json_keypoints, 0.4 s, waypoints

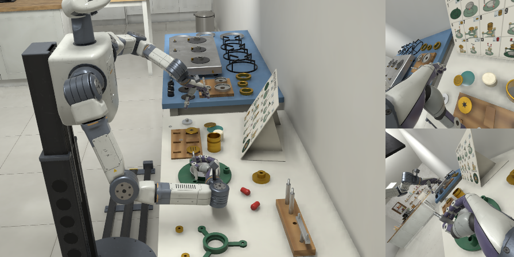R 418 -77 125, -72 69 -5, 69 72 3, 10, tips 15 33 125, 23 58 125, 7 58 125, -10 42 56, -22 42 51. L 442 355 171, 0 0 -100, -70 -71 0, 96, tips 15 28 114, 21 -122 114, 4 -123 115, -12 -122 112, -29 -119 91. Base. Camera 390 -1558 1047, 1 89 -47, 100 -4 -4
{"right": {"points": [503.7, -160.0, 131.1, 407.1, -87.6, 124.0, 428.2, -65.7, 125.0], "thumb": [15.1, 32.8, 124.6], "index": [23.5, 58.3, 124.9], "middle": [7.2, 58.2, 125.4], "ring": [-9.9, 42.2, 56.0], "little": [-21.8, 41.7, 50.8]}, "left": {"points": [442.5, 355.0, 291.5, 401.5, 313.8, 171.5, 482.8, 396.6, 171.4], "thumb": [15.3, 28.4, 113.6], "index": [20.8, -121.7, 113.9], "middle": [3.5, -122.9, 114.7], "ring": [-12.3, -122.4, 111.5], "little": [-28.6, -118.6, 90.8]}, "base": [0.0, 0.0, 0.000]}

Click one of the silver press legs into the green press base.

{"right": {"points": [503.2, -162.0, 125.4, 410.7, -85.1, 119.8, 424.7, -70.7, 120.0], "thumb": [17.0, 53.3, 117.3], "index": [21.8, 50.7, 122.5], "middle": [5.4, 47.8, 120.7], "ring": [-10.0, 42.4, 55.8], "little": [-21.4, 41.7, 50.7]}, "left": {"points": [442.4, 355.3, 291.3, 401.4, 314.0, 171.4, 482.7, 396.8, 171.2], "thumb": [15.4, 28.5, 113.5], "index": [20.9, -121.3, 113.9], "middle": [3.6, -122.9, 113.8], "ring": [-12.3, -122.6, 111.5], "little": [-28.3, -119.4, 89.9]}, "base": [-0.1, 0.6, 0.000]}
